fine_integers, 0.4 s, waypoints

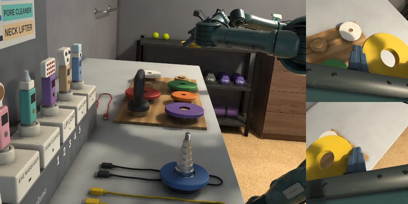R 653 -98 220, 79 2 -62, 3 -100 1, 0. L 649 52 216, 81 2 -59, 2 -100 0, 0. Base. Camera -343 1308 434, 65 -70 -30, -72 -70 6
65282,-9791,21998,-28200,-400,-13717,0,64946,5162,21613,-27900,-271,-14145,0,0,0,0

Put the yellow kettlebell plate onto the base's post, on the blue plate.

64674,-7959,22667,-27706,-766,-13665,28,64491,3398,22141,-28126,19,-14458,0,-97,186,90
